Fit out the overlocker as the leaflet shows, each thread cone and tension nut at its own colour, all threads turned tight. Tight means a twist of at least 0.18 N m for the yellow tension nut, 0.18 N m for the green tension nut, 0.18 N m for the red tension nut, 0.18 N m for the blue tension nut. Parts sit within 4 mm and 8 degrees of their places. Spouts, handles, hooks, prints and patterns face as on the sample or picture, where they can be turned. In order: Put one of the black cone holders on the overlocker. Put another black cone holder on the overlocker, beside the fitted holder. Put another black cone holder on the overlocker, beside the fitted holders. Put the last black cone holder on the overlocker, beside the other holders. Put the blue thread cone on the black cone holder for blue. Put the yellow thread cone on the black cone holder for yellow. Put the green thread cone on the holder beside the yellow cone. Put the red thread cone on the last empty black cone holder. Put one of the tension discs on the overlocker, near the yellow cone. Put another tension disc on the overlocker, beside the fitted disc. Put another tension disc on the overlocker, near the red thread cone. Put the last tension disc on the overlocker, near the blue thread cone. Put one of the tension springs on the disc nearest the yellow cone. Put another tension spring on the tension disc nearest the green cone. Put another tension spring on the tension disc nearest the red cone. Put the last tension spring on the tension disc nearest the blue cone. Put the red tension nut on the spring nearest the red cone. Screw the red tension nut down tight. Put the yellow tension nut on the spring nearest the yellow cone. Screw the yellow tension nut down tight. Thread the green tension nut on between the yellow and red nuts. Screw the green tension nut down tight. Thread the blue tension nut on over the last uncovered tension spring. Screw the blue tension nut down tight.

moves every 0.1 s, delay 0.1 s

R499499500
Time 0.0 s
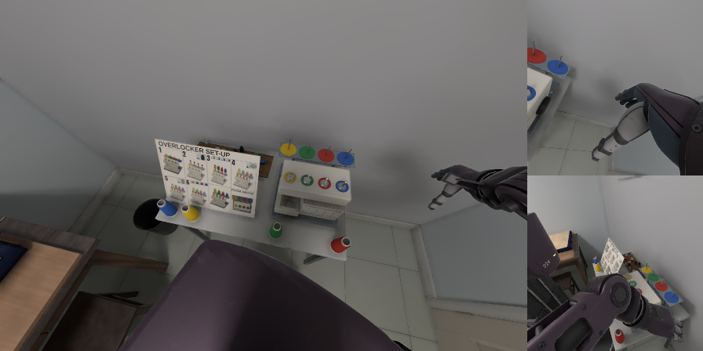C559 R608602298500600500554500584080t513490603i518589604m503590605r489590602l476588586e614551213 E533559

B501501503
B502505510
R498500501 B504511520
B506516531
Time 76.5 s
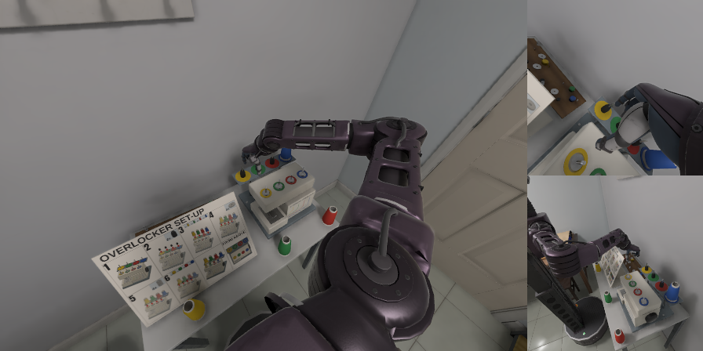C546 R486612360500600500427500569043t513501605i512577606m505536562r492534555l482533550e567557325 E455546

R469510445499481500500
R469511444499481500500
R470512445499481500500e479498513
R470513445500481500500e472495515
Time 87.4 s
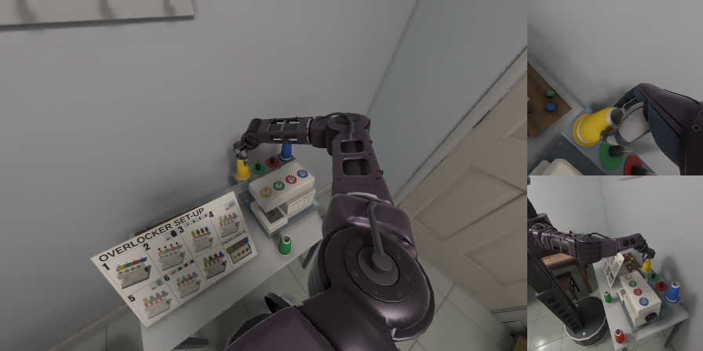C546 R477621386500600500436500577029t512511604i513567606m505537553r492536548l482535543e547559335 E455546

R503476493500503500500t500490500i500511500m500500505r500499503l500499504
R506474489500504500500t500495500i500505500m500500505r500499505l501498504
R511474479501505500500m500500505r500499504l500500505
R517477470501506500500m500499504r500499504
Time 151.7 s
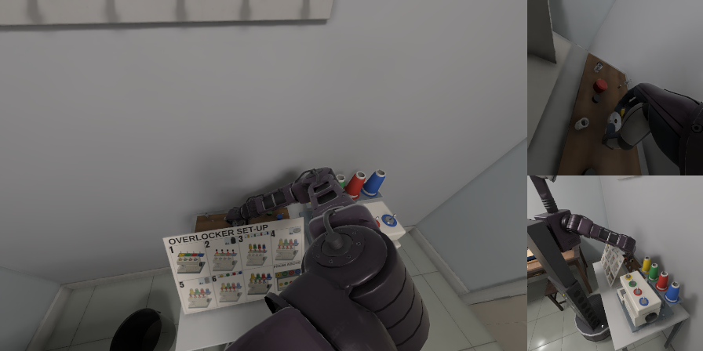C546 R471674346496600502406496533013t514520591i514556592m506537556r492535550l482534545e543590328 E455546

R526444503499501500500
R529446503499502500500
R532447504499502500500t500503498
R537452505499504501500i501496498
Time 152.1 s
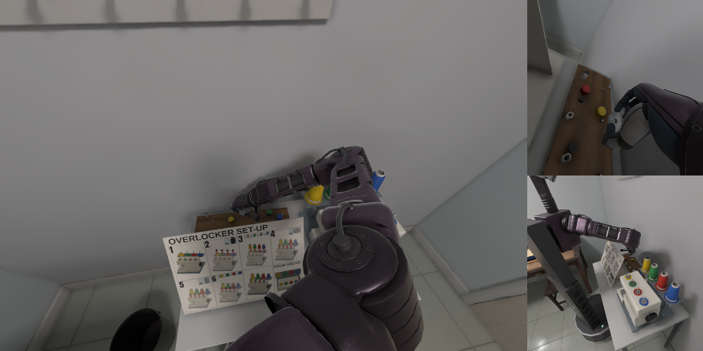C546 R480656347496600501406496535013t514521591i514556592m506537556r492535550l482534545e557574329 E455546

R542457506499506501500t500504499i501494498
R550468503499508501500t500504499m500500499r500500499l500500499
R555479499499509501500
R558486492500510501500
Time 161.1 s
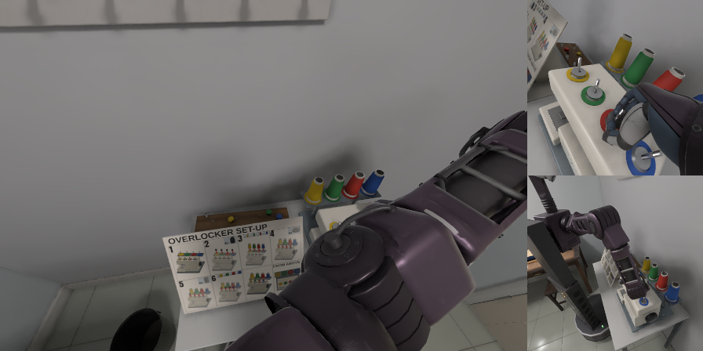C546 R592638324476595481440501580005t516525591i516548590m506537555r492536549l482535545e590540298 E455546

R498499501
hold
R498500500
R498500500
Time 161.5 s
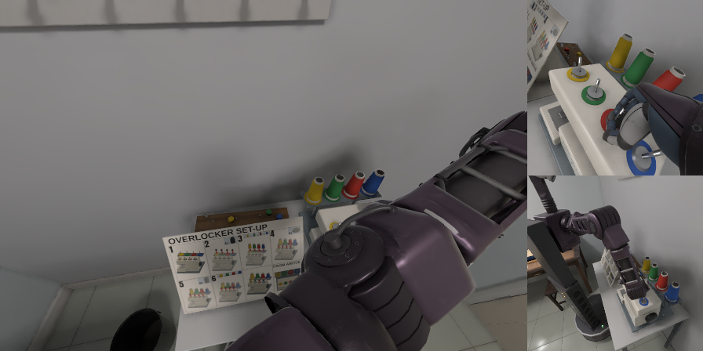C546 R592638324476595481440501580005t515525590i516548590m506537555r492536549l482535545e590540298 E455546

Rt499504499i500498500
hold
Rt500503499
R498499502t500502499i500499500
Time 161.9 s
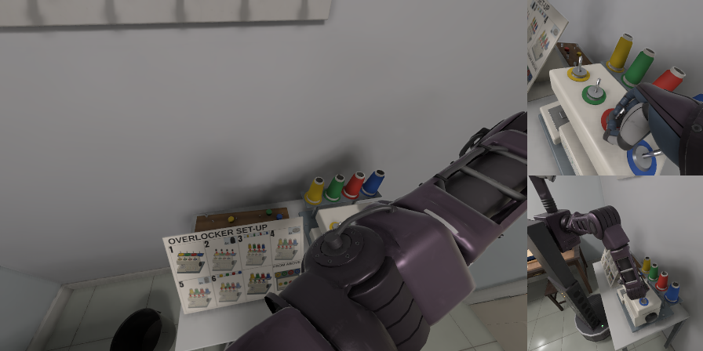C546 R592638324476595481440501580004t515525590i516548590m506537555r492536549l482535545e590540298 E455546

R498499503500499500500t500500499i500501500
R497499503500498500500t500497500i500503500
R497499502500498500500t499495500i499506500
R498499501500498500500t498489500i498514500m500500502r500500502l500500501
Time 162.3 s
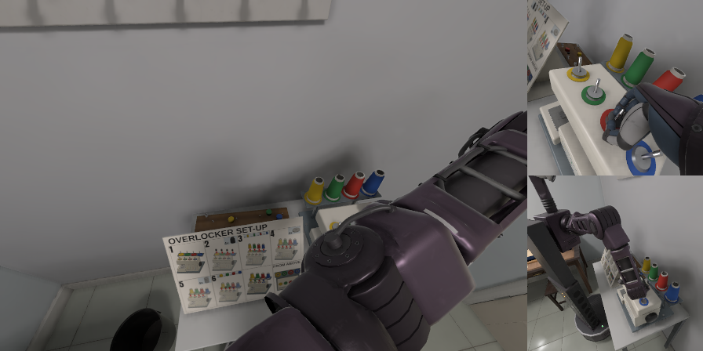C546 R592638324476595481439501579007t516523591i516549590m506537555r492536549l482535545e590540299 E455546

Rt497489500i498513501m500500504r500499504l501499502
R497493499t499494500m500500505r500500503l500499502
R494482500500501499500t499500500m500500505r500500502
R484472501501500499500r500500502l500500501
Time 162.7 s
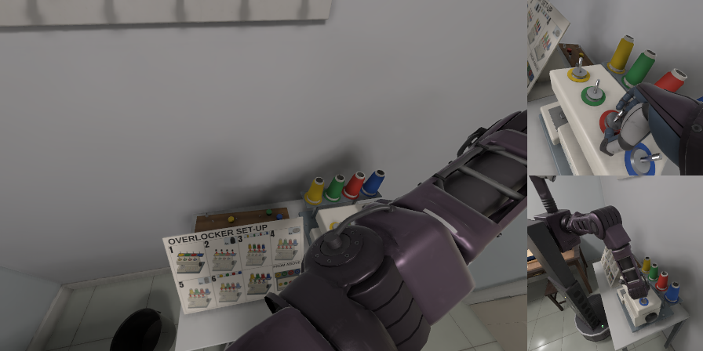C546 R592637324476595480438501578024t513513591i514563591m506537559r492535552l482534547e590538297 E455546

R471467501502497498500l500500501
R456469500504495498500l500500501
R446475497505495497500r500500501l500500501
R439486497506497498500r500499502l501499502
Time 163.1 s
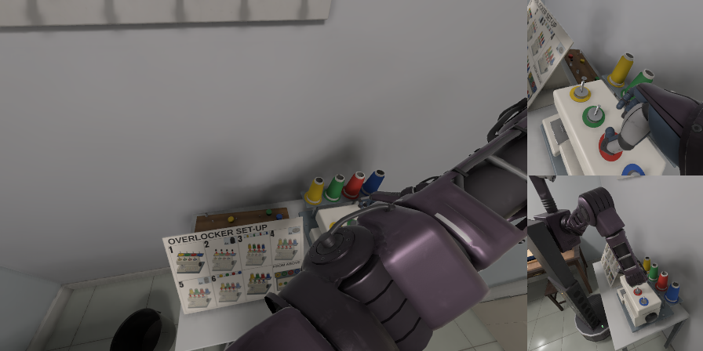C546 R580626325480596483435500576022t513515591i513563591m506537562r492535554l482534548e588524292 E455546

R436496500507498499500l501499502
R436506507507497501500
R438511513506495501500
R440515519506494502500
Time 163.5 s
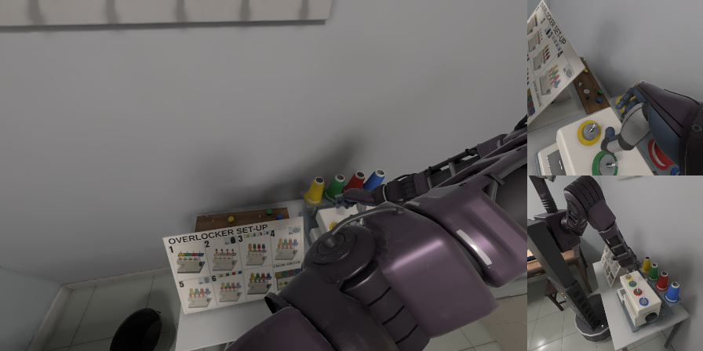C546 R557625326481598490432494573022t513515591i513563591m506537562r492534556l482533550e590525288 E455546

R442517523506493502500m500500501
R443518525506491503500
R444518526505490503500
R444520527505490503500
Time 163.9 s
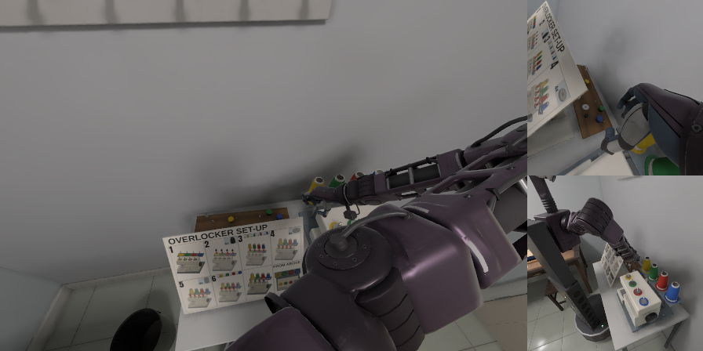C546 R536631334479598495425487565022t513515591i513563591m506537563r492534556l482533550e591541297 E455546

R446521527505490502500
R446522526505489502500
R447524525504488501500
R449529522504486500500
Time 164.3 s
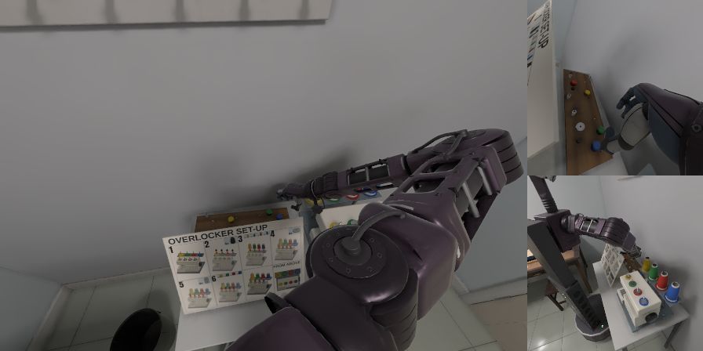C546 R515639345477597498417481553022t513515591i513563591m506537563r492534556l482533550e583556312 E455546

R451534518503485498500
R460537510502483495500
R471535502502481493500
R484533495502480492500
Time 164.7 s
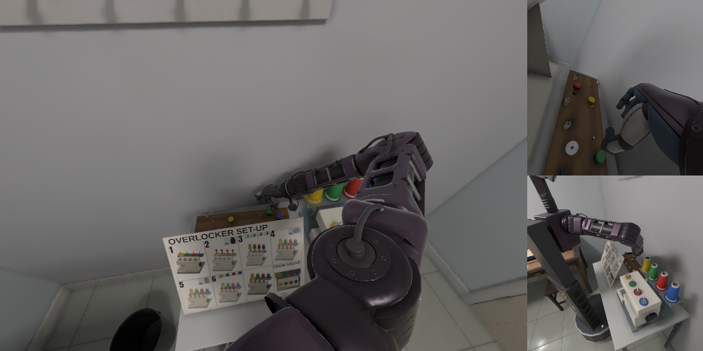C546 R499653350480598496408483534022t513515591i513563591m506537563r492534556l482533550e565565326 E455546

R493529491502480492500e470510515
R499524491502479493500
R503521492502479494500
R504517494503479496500
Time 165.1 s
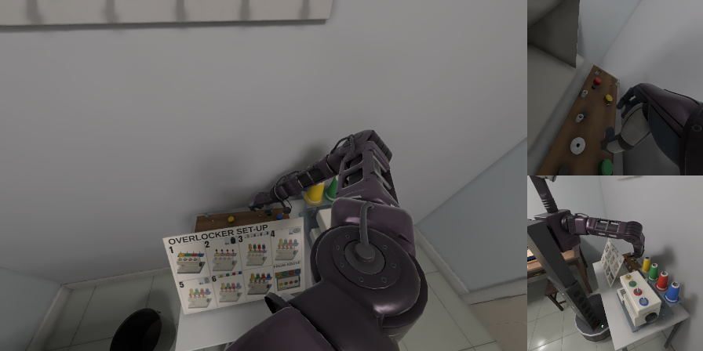C546 R497664348492600495400492504022t513515591i513563591m506537563r492534556l482533550e555568331 E455546

R504516495502479497500e486512503
R504514496502478498500e489514501
R504514497502478499500e486514502
R504513498502478499500e484512502
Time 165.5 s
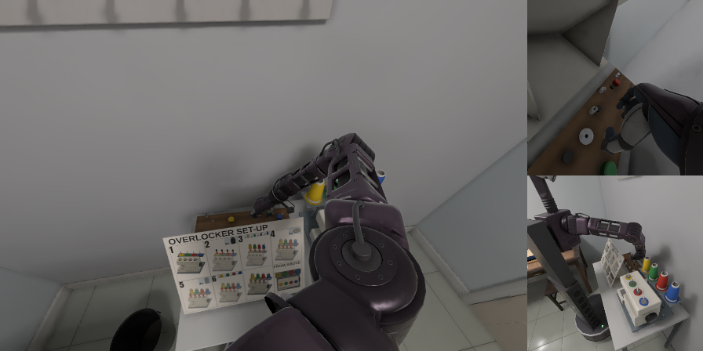C546 R498670346496600496403495475022t513515591i513563591m506537563r492534556l482533550e549573332 E455546

R504512498502479499500e486514501
R504512498502479500500
R505512498501479500500
R504512499501481500500
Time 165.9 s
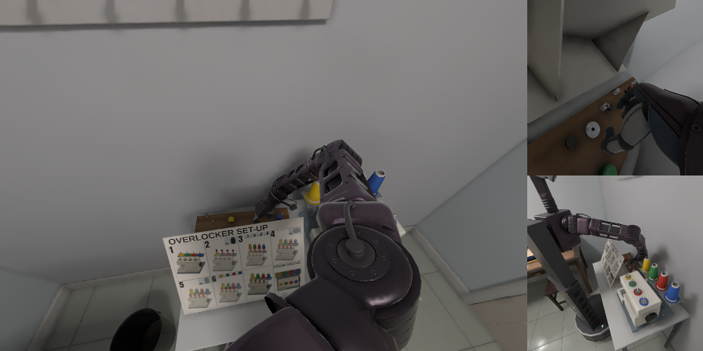C546 R500675346497600497414496450022t513515591i513563591m506537563r492534556l482533550e544578332 E455546

R502511500501484500500
R502508499501490500500
R501504499
R501501499500499500500
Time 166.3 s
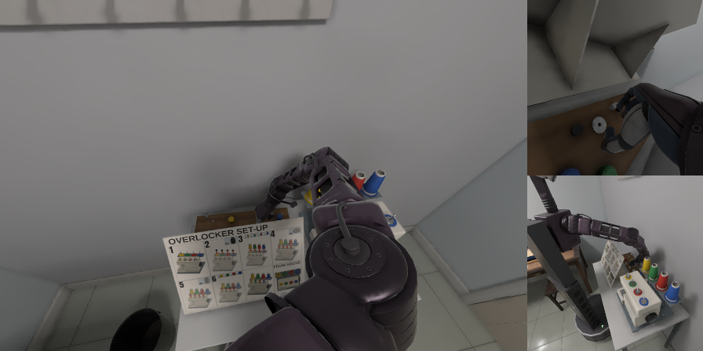C546 R501678346497600498422496437022t513515591i513563591m506537563r492534556l482533550e540582332 E455546

hold
hold
R500509498
R500518497
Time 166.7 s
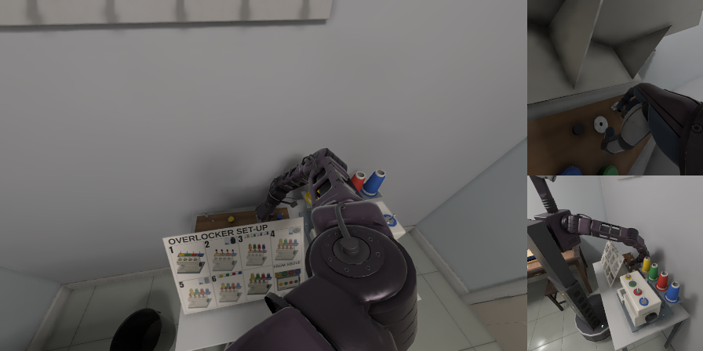C546 R501679346497600497423496437022t513515591i513563591m506537563r492534556l482533550e539583332 E455546

R500524496
R500521498
R500514498501500500500
hold
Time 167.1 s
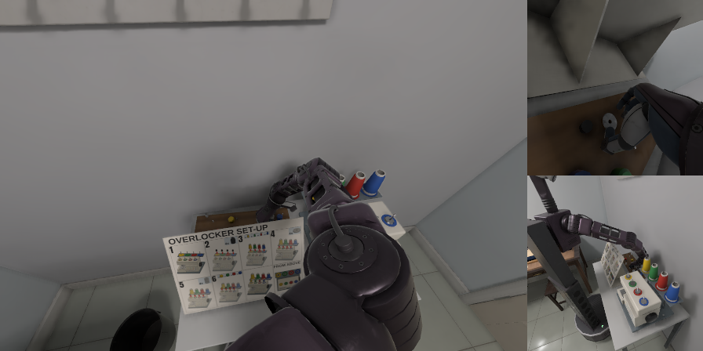C546 R502687345497600497423496437022t513515591i513563591m506537563r492534556l482533550e535591329 E455546

hold
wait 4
R500499499
hold
hold
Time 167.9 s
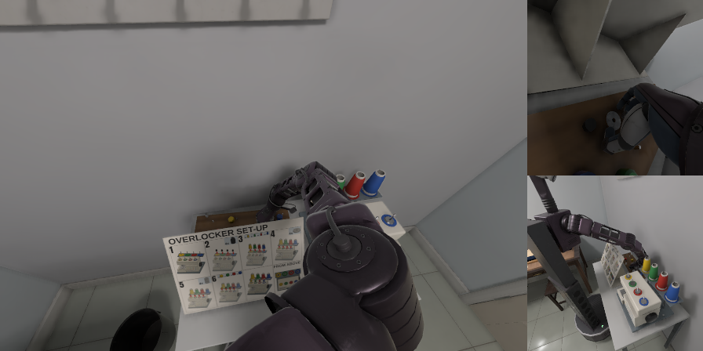C546 R502688345497600498423497437022t513515591i513563591m506537563r492534556l482533550e535591329 E455546

R500500499
R500502499
R500504499
R500505499
R500503499
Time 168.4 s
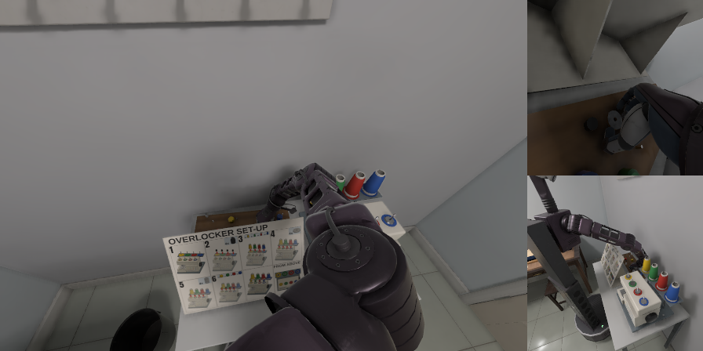C546 R502689346497600498423497437022t513515590i513563591m506537563r492534556l482533550e534592328 E455546

R499499499
Ri500501500
Rt501499500
R500499499
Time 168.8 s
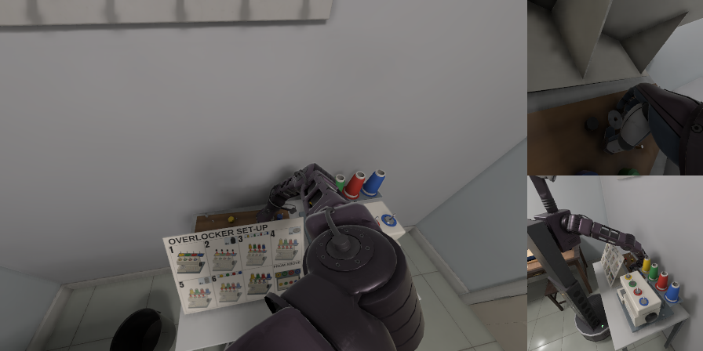C546 R502689345497600498423497437023t514515590i513564591m506537563r492534556l482533550e534592328 E455546

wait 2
Rt500504500i500495500
hold
Rt500504500i501495500
Ri500495500
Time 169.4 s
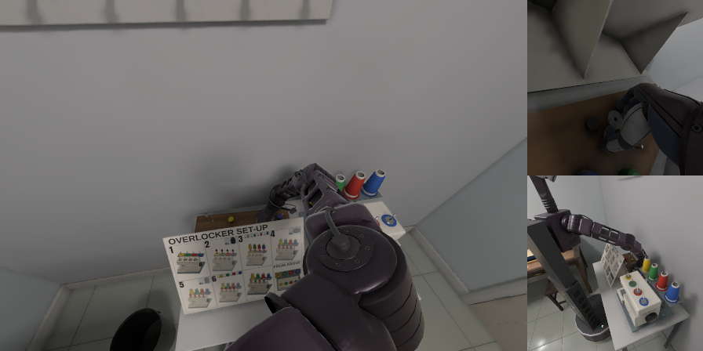C546 R502689345497600498423497437018t514518590i514560591m506537563r492534556l482533550e534592328 E455546

Rt500502500i500495500
Rt500502500i500495500
Rt500501500i500499500
Ri500498499m500500499r500500499
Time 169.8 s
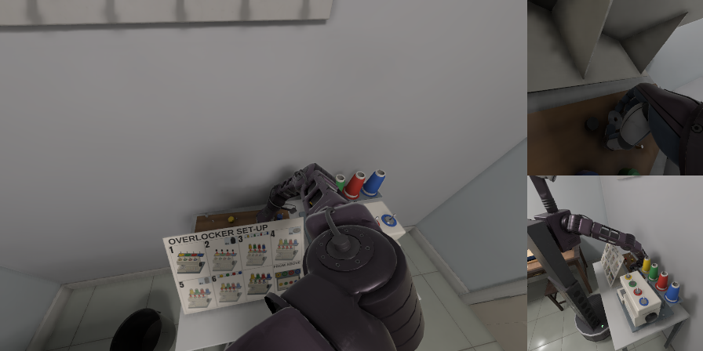C546 R502689345497600498423497437015t514519591i514556592m506537563r492534556l482533550e534592328 E455546

R500500499t500503499i500497498m500500497r500500497l500500498
Rt500504499i501495498
Rm500500497
Rm500500497r500500498l501500498
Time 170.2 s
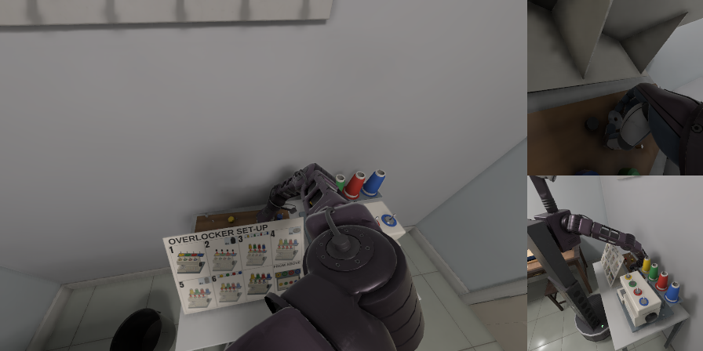C546 R502689346497600498423497437014t514520591i514557592m506537558r492534552l483533547e534592328 E455546

Rr500500498
Rm500500497r500500498l501500498
hold
Rm500500498r500501498l500501499
hold
R500499499
hold
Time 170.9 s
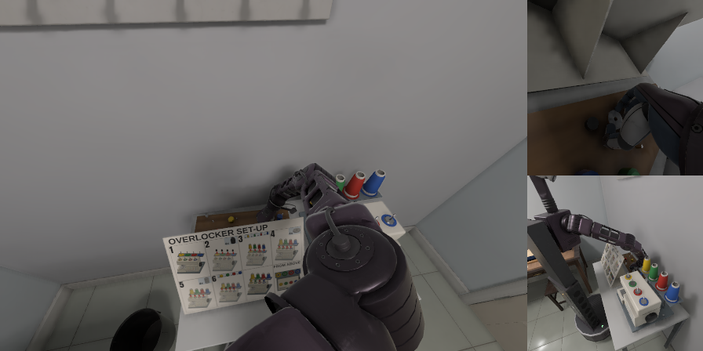C546 R502689345497600498423497437014t514520591i514557592m506537555r492535550l483533545e534592328 E455546

Rr499501499l500501499
R499499499
R499497499
R500489499500501500500
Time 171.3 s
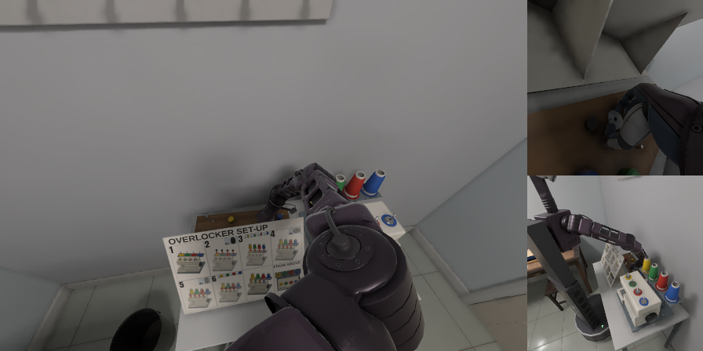C546 R502688345497600498423497437013t514520591i514556592m506537555r491535549l482534544e535592329 E455546

R502480498t500502499
R505464497499503500500t500501499i500496499
R507450496499504500500m500500501r500500501l500499501
R509440494499506501500
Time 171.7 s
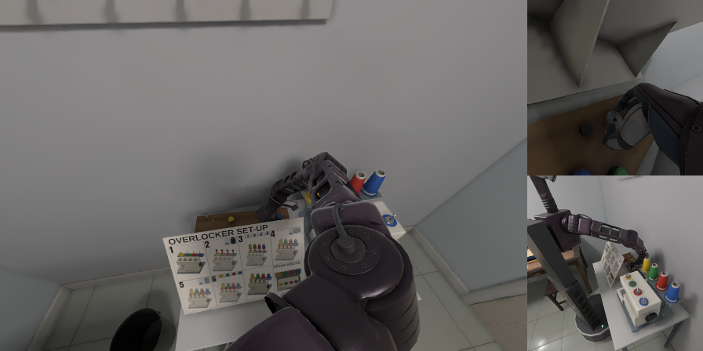C546 R503677345497600497421496439013t514520591i514556592m506537555r491535549l482534544e543580332 E455546

R510439492498507502500r500499501
R512440489497510503500e553464485
R514441487496514504500t500502499i501496498e558471475
R516451485496517505500i501495498
